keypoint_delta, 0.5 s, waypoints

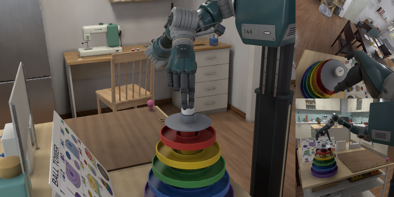R 99 288 832, 1 100 0, -14 0 -99, 96, tips 15 -12 123, 23 106 124, 6 105 125, -10 40 66, -21 39 59. Base. Camera 616, -1 33 95, 100 5 0

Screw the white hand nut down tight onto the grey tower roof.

R500506500497500481502500518t500517501i500489501m500489500r500500500l500500500 B500500500
